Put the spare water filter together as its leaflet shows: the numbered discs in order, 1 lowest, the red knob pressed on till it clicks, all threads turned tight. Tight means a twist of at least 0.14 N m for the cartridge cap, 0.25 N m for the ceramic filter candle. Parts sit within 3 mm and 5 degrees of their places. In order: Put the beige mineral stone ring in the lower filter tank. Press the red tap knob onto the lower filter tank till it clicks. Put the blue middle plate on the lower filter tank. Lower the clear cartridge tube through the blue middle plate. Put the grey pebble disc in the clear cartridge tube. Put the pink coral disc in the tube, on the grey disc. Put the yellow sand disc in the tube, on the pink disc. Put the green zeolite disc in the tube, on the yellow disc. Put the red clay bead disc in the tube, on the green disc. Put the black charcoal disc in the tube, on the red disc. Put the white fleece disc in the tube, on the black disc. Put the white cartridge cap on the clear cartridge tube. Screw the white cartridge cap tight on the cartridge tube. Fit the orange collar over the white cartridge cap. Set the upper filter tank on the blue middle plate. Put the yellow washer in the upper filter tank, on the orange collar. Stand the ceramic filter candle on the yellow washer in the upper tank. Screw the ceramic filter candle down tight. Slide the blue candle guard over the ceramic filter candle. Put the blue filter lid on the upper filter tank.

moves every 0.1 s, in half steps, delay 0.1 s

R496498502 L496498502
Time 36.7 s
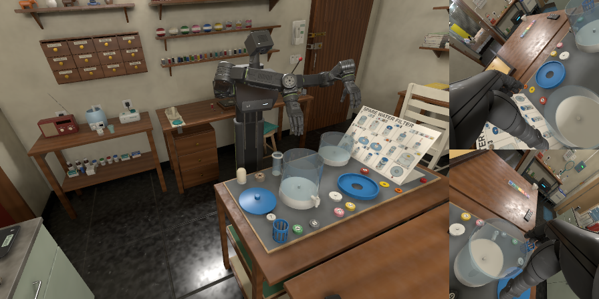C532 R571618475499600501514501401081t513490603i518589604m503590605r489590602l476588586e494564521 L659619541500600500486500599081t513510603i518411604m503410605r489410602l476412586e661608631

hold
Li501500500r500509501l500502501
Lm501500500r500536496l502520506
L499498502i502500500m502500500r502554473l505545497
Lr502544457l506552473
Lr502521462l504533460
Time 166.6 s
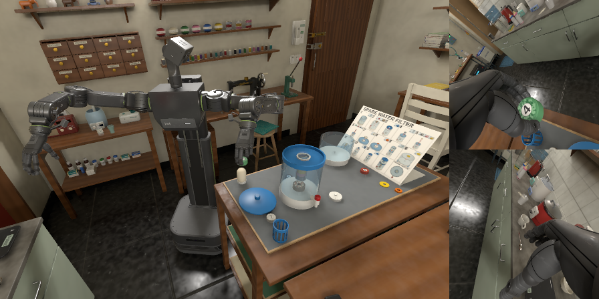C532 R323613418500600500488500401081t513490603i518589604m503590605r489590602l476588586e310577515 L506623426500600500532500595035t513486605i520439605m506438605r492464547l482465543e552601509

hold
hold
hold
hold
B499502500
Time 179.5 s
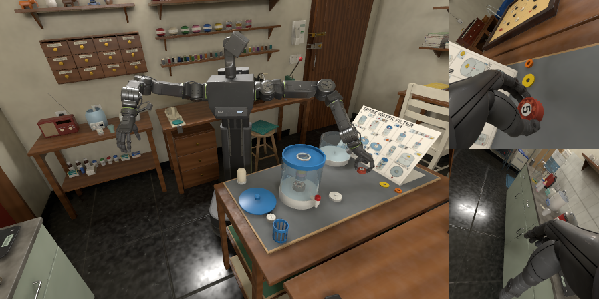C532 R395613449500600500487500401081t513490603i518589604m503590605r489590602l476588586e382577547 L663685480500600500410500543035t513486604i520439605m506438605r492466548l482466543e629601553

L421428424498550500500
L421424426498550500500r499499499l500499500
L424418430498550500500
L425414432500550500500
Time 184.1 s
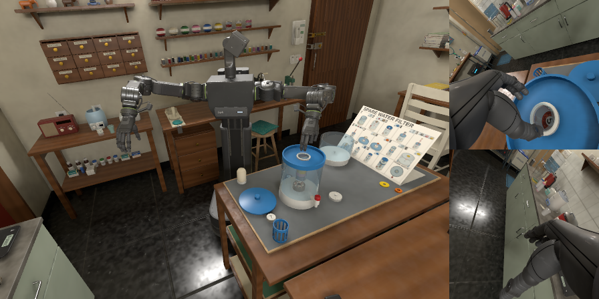C532 R395613450500600500487500401081t513490603i518589604m503590605r489590602l476588586e382577547 L576629457499600500542500591055t513495605i520427606m506428605r491465549l482466545e625603540

L488448588494546491500r500500503l500500501
L494478608494546489500r500500503l500500501
L497514615492546491500r500500502
L502542616492548491500r500500502l500500501
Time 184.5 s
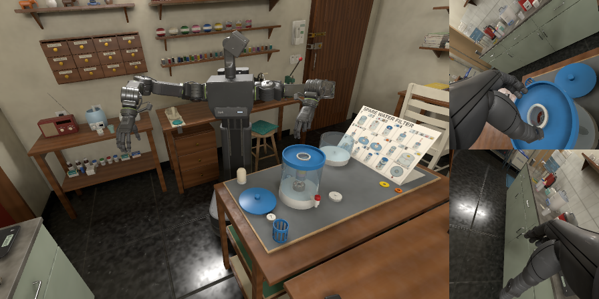C532 R395613450500600500487500401081t513490603i518589604m503590605r489590602l476588586e382577547 L574621470504600496563500578059t512497605i520426605m506426605r491466554l482467547e627599546

L504566607492548491500l500500501e509468614
L506584599493548493500l500500501e501474602
L508598586493548493500l501500501
L508610576493546493500l501500501
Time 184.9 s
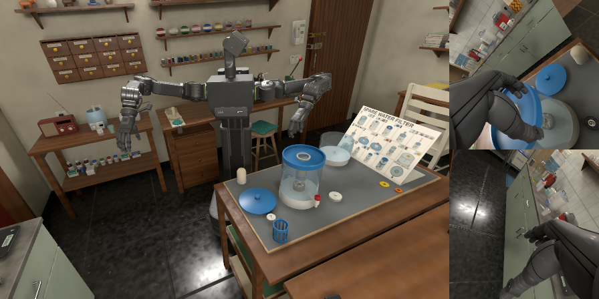C532 R395613450500600500487500401081t513490603i518589604m503590605r489590602l476588586e382577547 L575632486508599489581500558059t512497605i520425605m506426605r491466555l482467548e629594565

L507620562491546494500
L506626548489546496500l500500501
L505632534489548496500
L504636520489548496500
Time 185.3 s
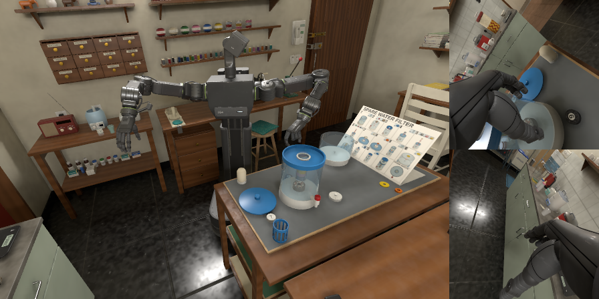C532 R395613450500600500487500401081t513490603i518589604m503590605r489590602l476588586e383577547 L576651495507598482593500536059t512497605i520425605m506426605r491466555l482467549e629592573

L503638505489546496500
L501640494487546497500
L498636482487544497500
L497626474487542499500
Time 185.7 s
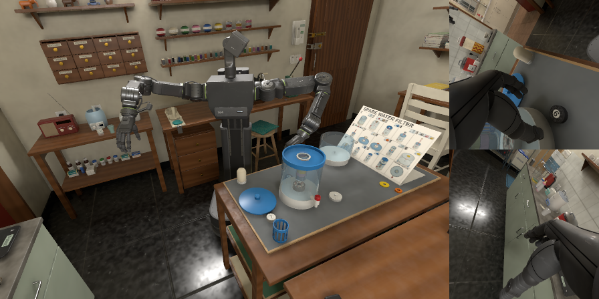C532 R395613450500600500487500401081t513490603i518589604m503590605r489590602l476588586e383577547 L576673495502597475599501511059t512497605i520425605m506426605r491466555l482467550e629596566

L497604474489534498500
L497578476491526498500
L497546486496516499500
L499522494
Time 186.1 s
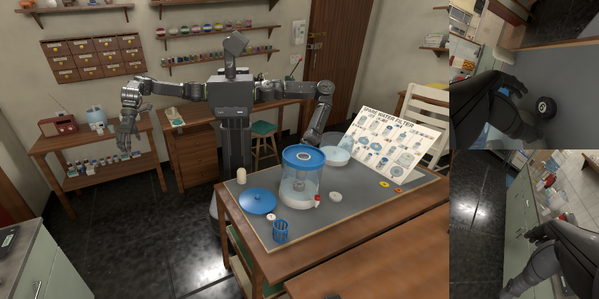C532 R395613449500600500487500401081t513490603i518589604m503590605r489590602l476588586e382577547 L576689491498595470600500492059t512497605i520425605m506426605r491466555l482467550e629603553

hold
L500502500
hold
hold
L491508504498500498500t500498500i500502500m499503500
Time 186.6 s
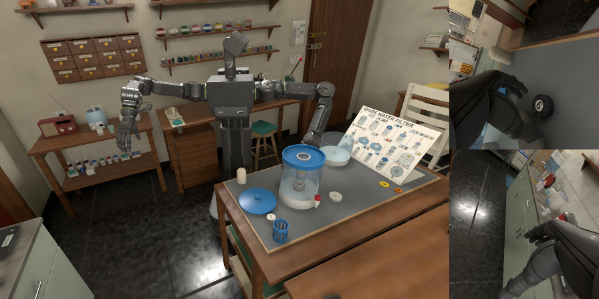C532 R395613450500600500487500401081t513490603i518589604m503590605r489590602l476588586e382577547 L575691490497595470599500490059t512497605i520425605m506426605r491466555l482467550e628605551

L481518508i500501500m499501500
L481530508t500493500i500503500m500503500r500500499l500500499
L487536507t500497500m500501500r500501500l501500500
L495534503t500496500m500503500r500500499
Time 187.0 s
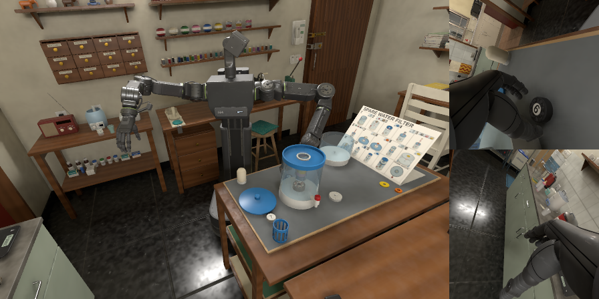C532 R395613450500600500487500401081t513490603i518589604m503590605r489590602l476588586e382577547 L573694491497595469599499490053t513493605i520428605m505428605r491466555l482467549e628606549

L498526502t500501500m500501500r500500501l500500501
L498516502t500501500
Lm500499500
hold
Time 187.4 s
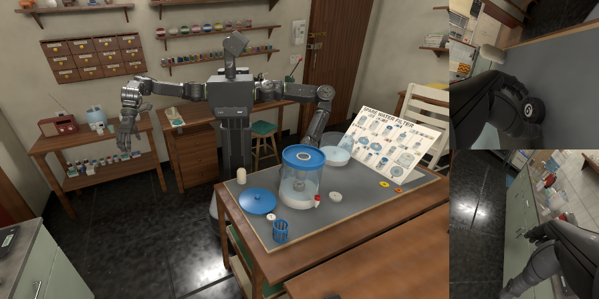C532 R395613449500600500487500401081t513490603i518589604m503590605r489590602l476588586e382577547 L573699491497595469599499490051t513492605i520429605m505429605r492466556l482467550e627608547

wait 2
L500500502t500496500i500504500m500505500
L500502502
Lt500496500i500505500m500505500
Lt500496500i500505500m500505500
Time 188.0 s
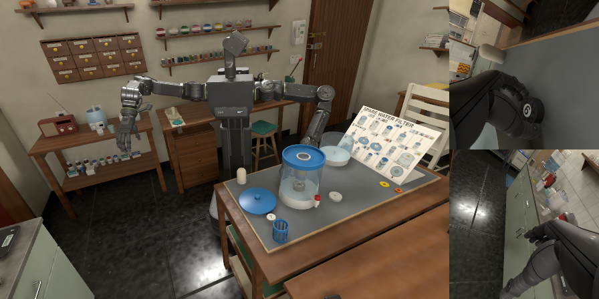C532 R395613450500600500487500401081t513490603i518589604m503590605r489590602l476588586e382577547 L573699491497595469599499490046t513490605i520431605m505432605r492466556l482467550e627608547

Lt500496500i500505500m500505500
Lt500496500i500506500m500505500
Lt500501500i500506500m500501500
Lt500498500i500501500m500501500
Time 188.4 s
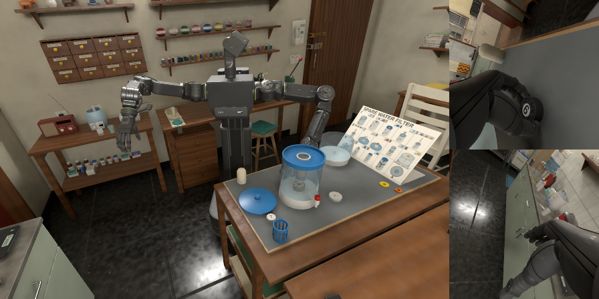C532 R395613450500600500487500401081t513490603i518589604m503590605r489590602l476588586e382577547 L573699491497595469599499490038t513487605i520437606m505437605r492466556l482467550e627608547

Lt500491499i499502499m500503499r500500498l501500499
Lt501485498i499504499m500505499l501500498
Lt501489498i499504499r500500497
Lt501490498i500506499m500506498l501500498
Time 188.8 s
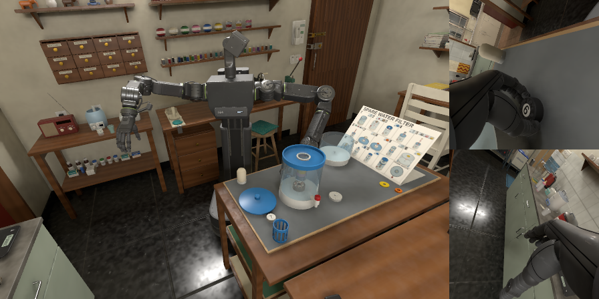C532 R395613450500600500487500401081t513490603i518589604m503590605r489590602l476588586e382577547 L573699491497595469599499490037t513486605i520437605m505437605r492466555l482467549e627608547

Lr500500498l501500498
L500496502t500490498r500500498
L500482502t500489499i499506499r500500498l500500498
L505462505r500500498l500500498
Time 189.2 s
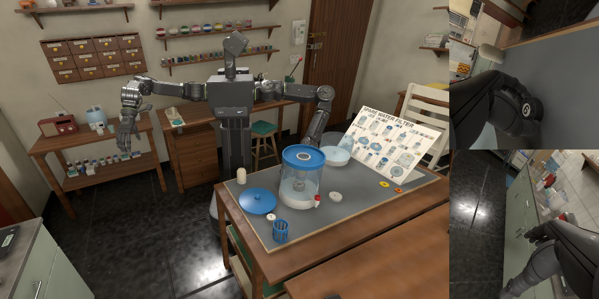C532 R395613450500600500487500401081t513490603i518589604m503590605r489590602l476588586e382577547 L573699491497595469599499490036t513486604i520438605m505438605r492466552l483467547e627608547

L515434511500496500500t501488498m500506499r500500498
L524410519500490500500r500500498l500500498
L532386526500484500500t501487498r500500498
L532370526500480500500t501486498i499507499m500507498r500499498l500499499e509450600
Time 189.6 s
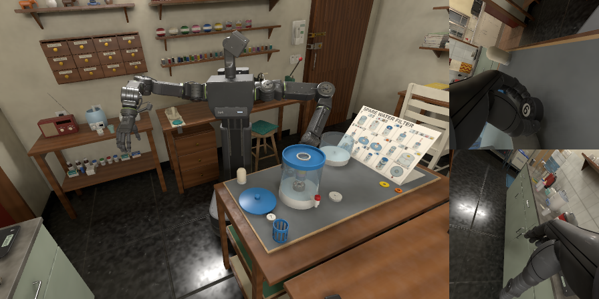C532 R395613449500600500487500401081t513490603i518589604m503590605r489590602l476588586e382577547 L575691492498595469600499492036t513486604i520438605m505438605r492467550l482467545e628604552

L527358523500476500500l500499499e501454602
L518352517500472502500
L508350509500468502500r500499499l500499499
L500350498500466500500
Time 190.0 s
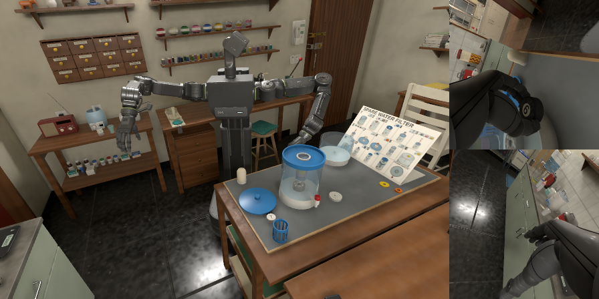C532 R395613450500600500487500401081t513490603i518589604m503590605r489590602l476588586e383578547 L579669495502595469600499504036t513486604i520438605m505438605r492466548l482466543e629596569

L490352482500462500500
L481356467500460500500
L475364446500456502500r499499499
L470374426498452502500
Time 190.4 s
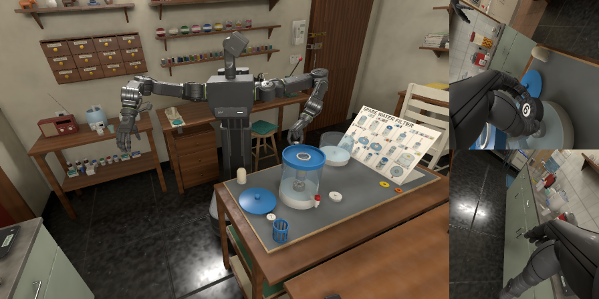C532 R395613450500600500487500401081t513490603i518589604m503590605r489590602l476588586e383578547 L579646493508595470597499524036t513486604i520438605m505438605r492465547l482465543e628591576

L470390406498450502500
L474410393498448502500
L484434383498446500500
L491460379498446500500
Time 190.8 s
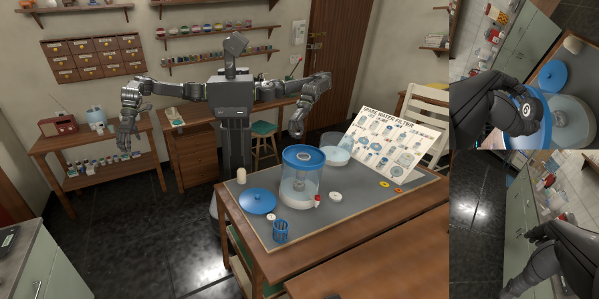C532 R395613450500600500487500401081t513490603i518589604m503590605r489590602l476588586e383578547 L575628480516595474588498548036t513486604i520438605m505438605r491464547l482465543e629594563

L501492385496448501500e480546382
L508518398496450501500e479538406
L510536429498458500500e483524438
L508542458498468500500
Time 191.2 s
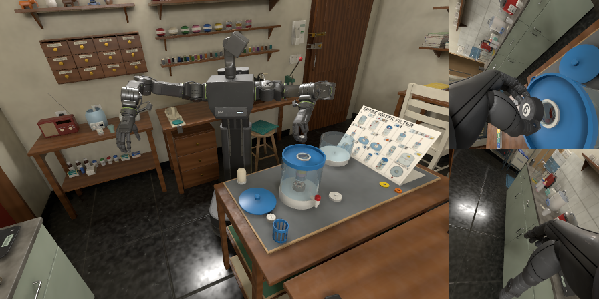C532 R395613449500600500487500401081t513490603i518589604m503590605r489590602l476588586e382577547 L575625462522595479570499571036t513486605i520438605m505438605r491464547l482465543e627601544

L502532481498480500500
L501518494
hold
hold
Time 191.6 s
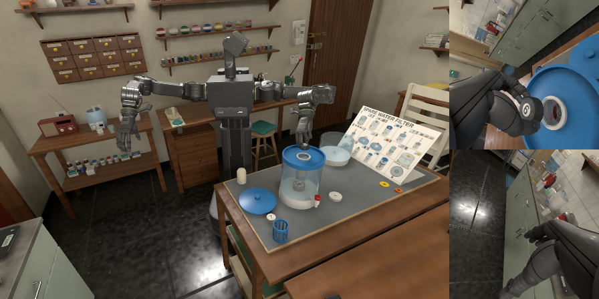C532 R395613450500600500487500401081t513490603i518589604m503590605r489590602l476588586e382577547 L576630457525595482560500580036t513486605i520438605m505438605r491464547l482465543e625603540

hold
hold
L500512502502500502500
L502526502505500503500
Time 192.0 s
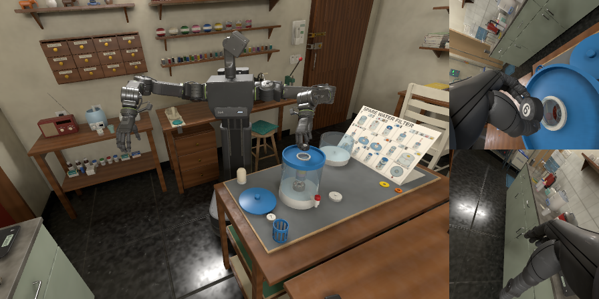C532 R395613450500600500487500401081t513490603i518589604m503590605r489590602l476588586e382577547 L576631456525595482559500581036t513486605i520438605m505438605r491464547l482465543e625603540

L502534502
L502536502t500486498
L500532502
L500528502
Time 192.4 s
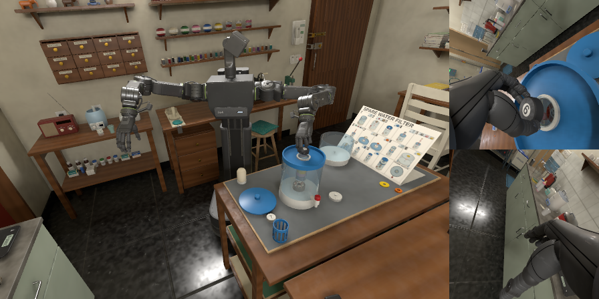C532 R395613449500600500487500401081t513490603i518589604m503590605r489590602l476588586e382577547 L576636456524596484559499581036t513486605i520438605m505438605r491464547l482465543e625604540

hold
hold
hold
L499500504
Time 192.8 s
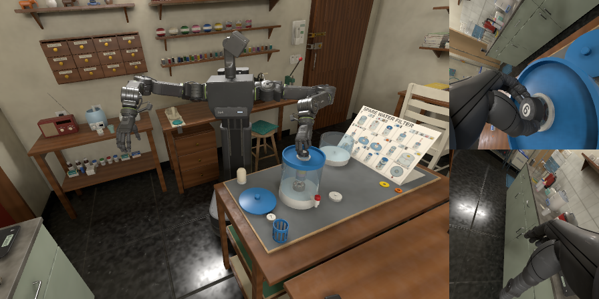C532 R395613450500600500487500401081t513490603i518589604m503590605r489590602l476588586e382577547 L576639456524596484559499581036t513486605i520438605m505438605r491464547l482465543e625604540

hold
hold
L500498502t500489498i499505499m500505498
Lt500496500i500502500m500502500
Lt500501500i500499500m500499500
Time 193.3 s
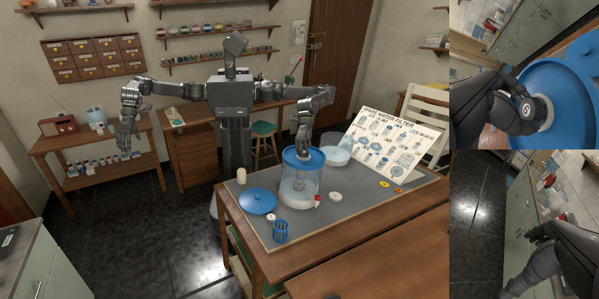C532 R395613450500600500487500401081t513490603i518589604m503590605r489590602l476588586e382577547 L576639456524596484559499581036t513486605i520438605m505438605r491464547l482465543e625604541

L500494502t500501500i500499500m500499500
L500480502t500502500i500498500m500498500
L498462498500498500500t500502500i500497500m500497500
L489454484500492502500t500505500i500494500m500494500r500501501l500500501
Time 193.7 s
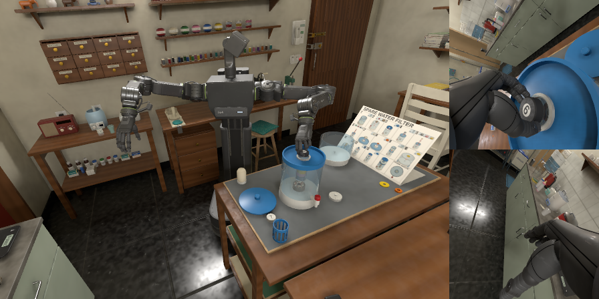C532 R395613450500600500487500401081t513490603i518589604m503590605r489590602l476588586e382577547 L576638456524596484559499581040t513488605i520436606m505436605r491464547l482465543e625604541

L476454462500484502500t500509500i500490500m500490500r500502503
L460462435503474504500t500507500r500501505l500501503
L447468411503464505500t500504500l501502505e437516384
L438478396504458507500r500500502e426494379
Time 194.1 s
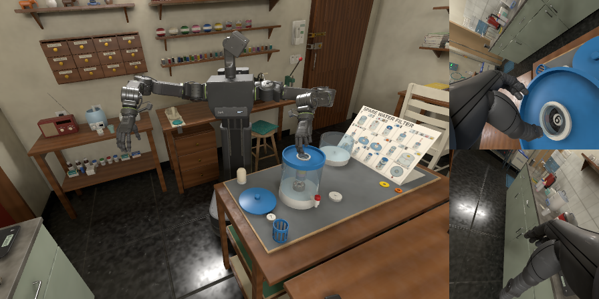C532 R395613450500600500487499401081t513490603i518589604m503590605r489590602l476588586e382577547 L574631451524596486553499585056t512496605i520427606m505427605r491466549l481465544e622606533

L431488394501454506500i500499500m500499500r500499503l500500503e419474384
L432504400499452506500l500500501e417466397
L434520407499452506500r500500502l500500501e416470409
L441540420499452506500l500500501e418474421
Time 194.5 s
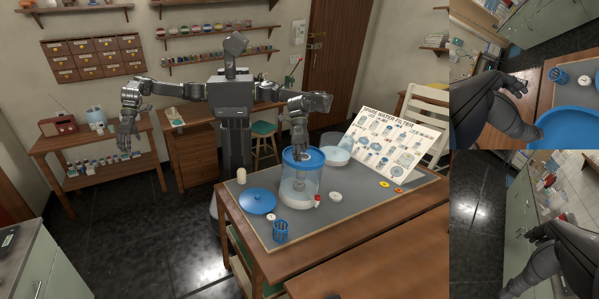C532 R395613449500600500487500401081t513490603i518589604m503590605r489590602l476588586e382578547 L563630435522597495532498595059t512497605i520425606m505425605r491465553l482467548e610604514

L445558432499452506500r500500501e423480432
Re503496495 L450572447497450507500r500500501e427482444
Re503500495 L455580460497450507500l501500501e431486453
L462584473497450507500r500501501e432490457
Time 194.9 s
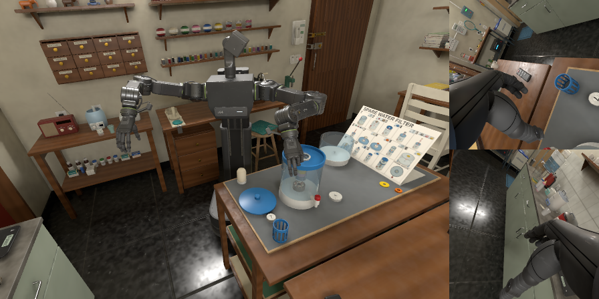C532 R395613449500600500487500401081t513490603i518589604m503590605r489590602l476588586e382577547 L554638423519598501506498600059t512497605i520425606m505425605r491465555l481467549e598600503

L467586480497452507500e435494462
L471586488495452507500e436496466
L472586494495452507500e436506468
Re503500495 L475584499495452507500e437508472
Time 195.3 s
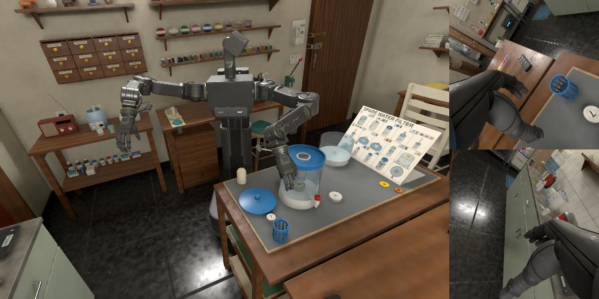C532 R395613450500600500487500401081t513490603i518589604m503590605r489590602l476588586e382577547 L548651419514599505479498598059t512497605i520425606m505425605r491466556l482467550e588599497

L476580501495452507500e435516473
L476578503495452507500e434516475
L476578505495452507500e432522479
L479576506495452507500e430530480
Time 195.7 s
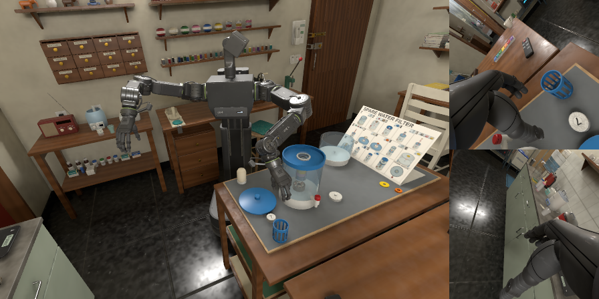C532 R395613450500600500487500401081t513490603i518589604m503590605r489590602l476588586e382577547 L543665419509599506454499589059t512497605i520425606m505425605r491466556l482467550e578600493

L479576508495452505500e430530486
L480572510493452506500e427538484
L478572511493452506500
L478568511493454506500
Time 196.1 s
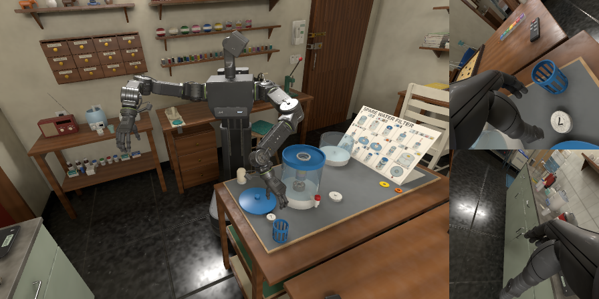C532 R395613450500600500487500401081t513490603i518589604m503590605r489590602l476588586e382577547 L539677419504600505432499573059t512497605i520425606m505425605r491466556l482467550e568605490

L480564510493456504500
L484552510495462503500
L488540509496472501500
L493524507496482501500
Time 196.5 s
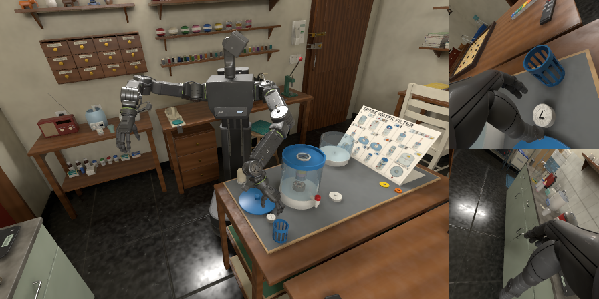C532 R395613450500600500487500401081t513490603i518589604m503590605r489590602l476588586e382577547 L536688420501600502416500554059t512497605i520425606m505425605r491466556l482467550e558613489

hold
hold
hold
hold
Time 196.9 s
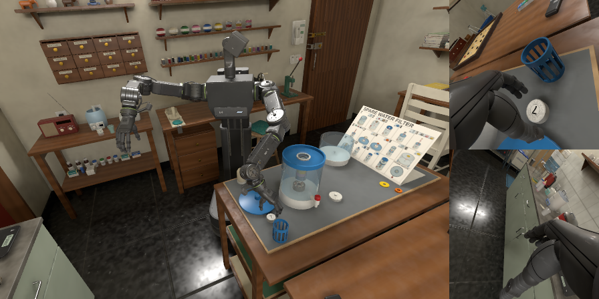C532 R395613450500600500487500401081t513490603i518589604m503590605r489590602l476588586e382577547 L535691421500600500412500548059t512497605i520425606m505425605r491466556l482467550e554616490

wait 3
L504498501
hold
hold
L503498504
hold
hold
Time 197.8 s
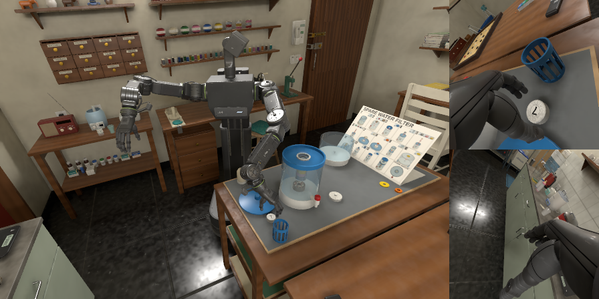C532 R395613450500600500487500401081t513490603i518589604m503590605r489590602l476588586e382577547 L535691421500600500412500548059t512497605i520425606m505425605r491466556l482467550e554616490

hold
L510508500t500496500i500503500m500503500
L518520496500500502500
L518530496i500503500m500503500
L514536497t500497500m500502500
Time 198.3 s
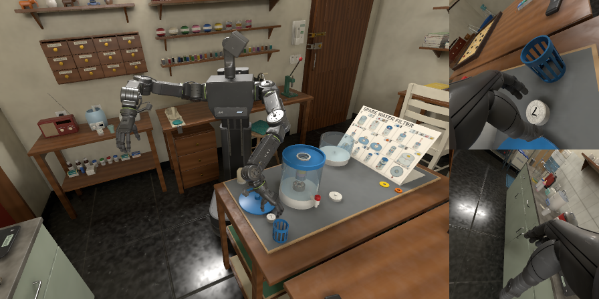C532 R395613450500600500487500401081t513490603i518589604m503590605r489590602l476588586e382577547 L536693420500600500412500548054t513494605i520428606m505428605r491466556l482467550e554617490

L506534501t500499500m500501500
L503526504t500497500i500502500m500502500
L501516504t500501500i500500499m500500499
Lt500501500i500500499m500499500
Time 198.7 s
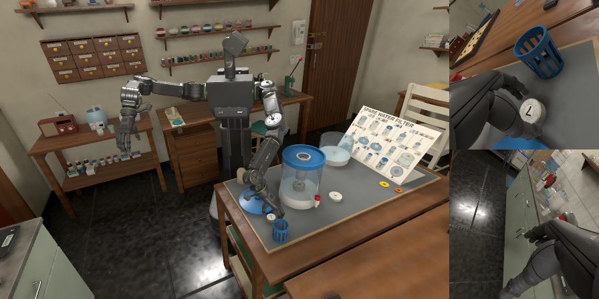C532 R395613450500600500487500401081t513490603i518589604m503590605r489590602l476588586e382577547 L537698420499600501412499548050t513492605i520429606m505429605r491466556l482467550e552621491

Li500499500m500499500
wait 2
L503500504t500496500i500505500m500505500
hold
Li500505500m500505500
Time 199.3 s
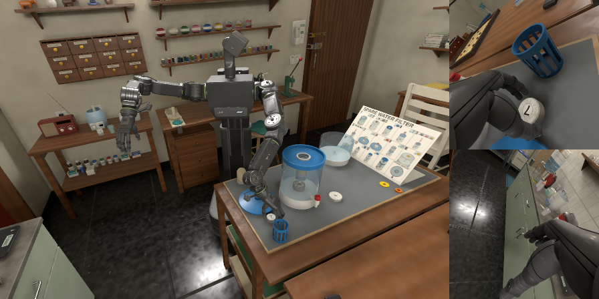C532 R395613450500600500487500401081t513490603i518589604m503590605r489590602l476588586e382577547 L537699420500600500412499548050t513492605i520429605m505429605r491466556l482467550e552622491

Lt500496500i500505500m500505500
Lt500496500i500505500m500505500
Lt500496500i500505500m500505500
Lt500501500i500505500m500505500
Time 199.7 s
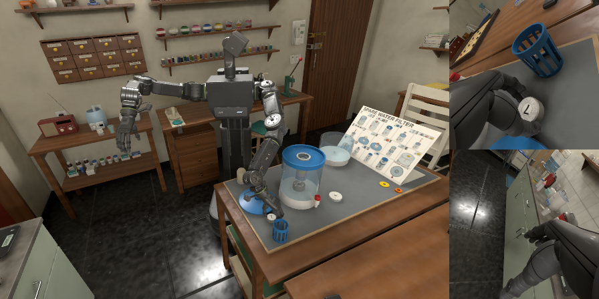C532 R395613450500600500487500401081t513490603i518589604m503590605r489590602l476588586e382577547 L537699420500600500412499548039t513488605i520436605m505436605r491466556l482467550e552622491

Lt500497500i500501500m500501500
Lt501490499i499502500m500502499r500500498l500500499
Lt501484497i499504499m500504498l500500498
Lt501485497i499505499m500506498r500500497
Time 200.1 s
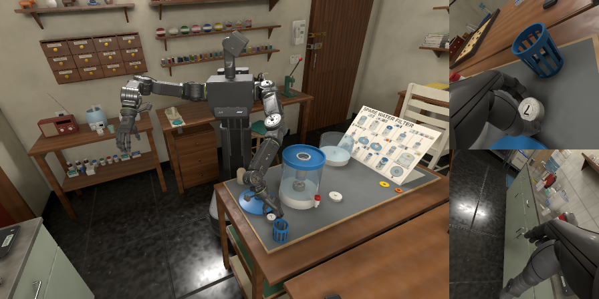C532 R395613450500600500487500401081t513490603i518589604m503590605r489590602l476588586e382577547 L537699420500600500412499548037t513487605i520438606m505437605r491466555l482467550e552622491

Lt501485497i499508498m500508498l501500498
Lm500509498r500500498l501500498
Lr500500498
L503482504500502500500r500500498l500500498
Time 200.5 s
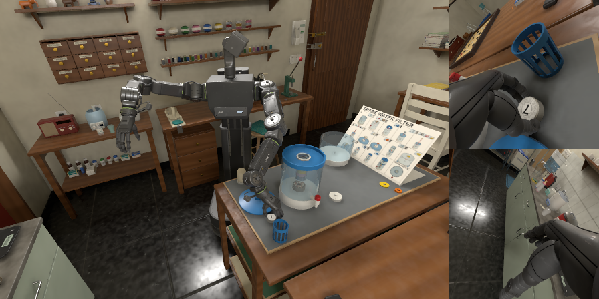C532 R395613450500600500487500401081t513490603i518589604m503590605r489590602l476588586e382577547 L537699420500600500412499548036t513486604i520438605m505438605r492466552l483467547e552622491

L500464502500506500500
L500444502500516500500r500500498l500500498
L498428502500528500500e551440489
L498414500500538500500e560428494
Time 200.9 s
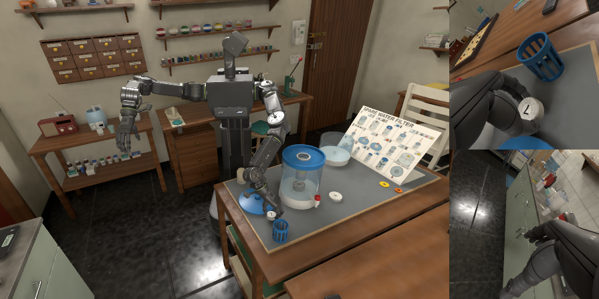C532 R395613449500600500487500401081t513490603i518589604m503590605r489590602l476588586e382577547 L537694420500600500415500552036t513486604i520438605m505438605r492466550l482467545e555619490

L498404500500546500500t500485498r500499498l500499499e562426495
L500396498500548500500e564424503
L499392496500550500500
L499388494500552502500
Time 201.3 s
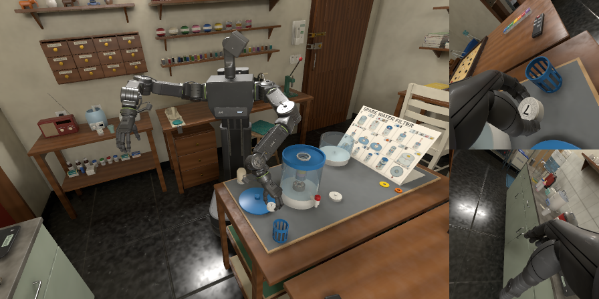C532 R395613450500600500487500401081t513490603i518589604m503590605r489590602l476588586e382577547 L537679419500600500430500571036t512486605i520438605m505438605r492466548l482466544e565607489

L499386496500552502500t501485497m500507498r500499499l500499499
L502384502500552502500
L506382509500552500500e556436523
L506380519500552500500
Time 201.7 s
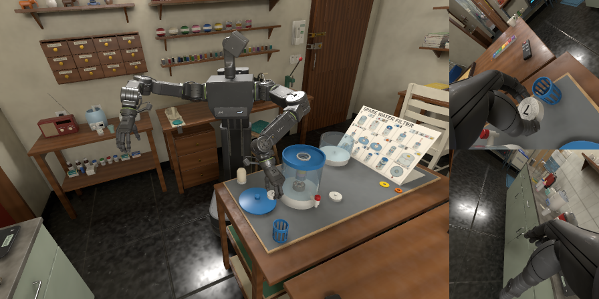C532 R395613450500600500487500401081t513490603i518589604m503590605r489590602l476588586e382577547 L536661419500600500453499588036t512486605i520438605m505438605r492465547l482465543e576596492

L507378533500552500500
L506380550500552500500
L507384564500550500500
L506390578500550500500e570458553
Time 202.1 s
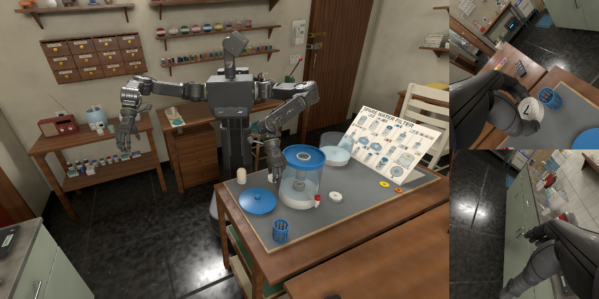C532 R395613450500600500487500401081t513490603i518589604m503590605r489590602l476588586e382577547 L537642424500600500480500598036t512486605i520438605m505438605r492465547l482465543e586586498

L506398587502548500500e567462556
L502416581502540500500
L502436569502530500500
L501462545502520502500
